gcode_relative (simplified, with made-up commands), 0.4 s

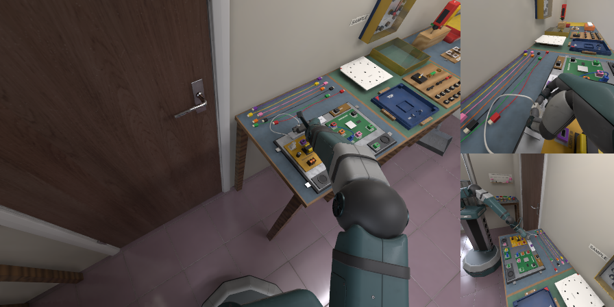R 349 730 32, -32 55 -77, 92 36 -13, 3, tips 19 34 107, 18 59 108, 6 44 65. Base. Head 77 58. Camera -45 240 742, 11 51 -85, 98 -22 0

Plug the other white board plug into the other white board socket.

G91 G1 X2.8 Y3.6 Z-2.8 A5.6 B-1.6 C-0.8 S0.0
